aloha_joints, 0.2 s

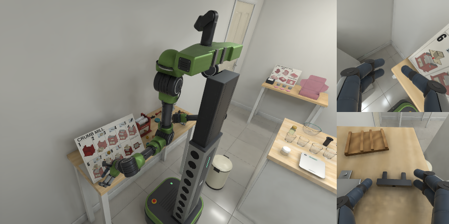R joints -31 -31 107 -59 -69 -153, 280 -305 20, -4 -76 -65, -99 -4 10, 82, tips 0 -50 145, 12 49 147, -12 49 147. L joints 100 -11 114 56 -107 41, 170 592 123, 41 50 -77, 78 -63 0, 32, tips 0 25 145, 12 -24 146, -12 -24 147. Torso joints 789. Base. Camera -421 886 981, 49 -69 -53, -76 -64 11
[1.754, -0.188, 1.981, 0.978, -1.871, 0.714, 0.26, 0.000, 0.025, 0.145, 0.012, -0.024, 0.146, -0.012, -0.024, 0.147, -0.543, -0.545, 1.870, -1.023, -1.198, -2.668, 0.65, 0.000, -0.050, 0.145, 0.012, 0.049, 0.147, -0.012, 0.049, 0.147, 0.789, 0.000, 0.000, 0.000]

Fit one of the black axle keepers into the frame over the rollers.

[1.753, -0.188, 1.982, 0.978, -1.871, 0.715, 0.25, 0.000, 0.025, 0.145, 0.012, -0.025, 0.146, -0.012, -0.024, 0.147, -0.539, -0.544, 1.867, -1.021, -1.196, -2.671, 0.53, 0.000, -0.039, 0.145, 0.012, 0.038, 0.147, -0.012, 0.038, 0.147, 0.789, 0.000, 0.000, 0.000]
